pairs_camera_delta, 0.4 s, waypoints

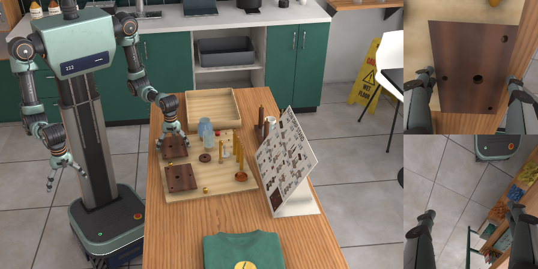R -551 194 1770, 4 83 55, 83 -34 45, 126, tips 0 -75 146, 12 74 147, -12 74 147. L -139 55 2091, 4 84 55, -98 13 -13, 126, tips 0 76 146, 12 -74 147, -12 -74 147. Base. Camera 1230, -4 -83 -55

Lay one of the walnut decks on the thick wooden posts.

R: position x=+0 y=+0 z=+0 | L: position x=+0 y=+0 z=+0 grip=-22 thumb thumb_x=+0 thumb_y=-15 thumb_z=+3 index index_x=+0 index_y=+14 index_z=+2 middle middle_x=+0 middle_y=+13 middle_z=+2 | base forward=+0 left=+0 turn_left=+0.0
